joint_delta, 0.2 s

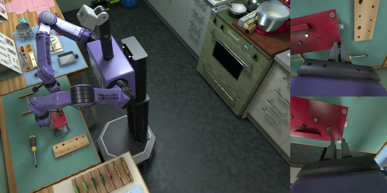R joints 129 29 58 118 -42 -78 -104, 398 -71 120, 0 0 -100, 34 -94 0, 20. L joints 140 16 33 104 -24 -63 43, 482 119 109, -1 0 -100, 35 94 0, 10. Torso joints 736. Base. Camera 318 988 1309, -28 -54 -79, -90 44 1

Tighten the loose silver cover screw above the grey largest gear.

R500499500500500500500500 L496498498500495508498491 B500500500
